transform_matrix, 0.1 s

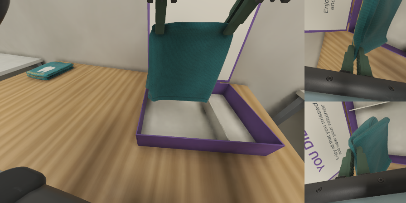R 571 -78 332, 49 11 -86, -85 -17 -50, 8. L 540 82 332, 49 11 -87, -85 -19 -50, 8. Base. Head 15 42. Camera 240 22 360, 72 19 -67, 26 -97 0
right matrix: 0.205 -0.846 0.491 0.571 -0.979 -0.175 0.108 -0.078 -0.005 -0.503 -0.864 0.332; gripper: 0.008
left matrix: 0.219 -0.845 0.487 0.540 -0.976 -0.192 0.106 0.082 0.004 -0.499 -0.867 0.332; gripper: 0.008
base: 0.000 0.000 0.000
head: 0.260 0.732

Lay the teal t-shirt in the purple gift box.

right matrix: 0.201 -0.838 0.507 0.582 -0.980 -0.169 0.110 -0.078 -0.006 -0.519 -0.855 0.329
left matrix: 0.210 -0.840 0.500 0.552 -0.978 -0.183 0.104 0.083 0.004 -0.511 -0.860 0.329
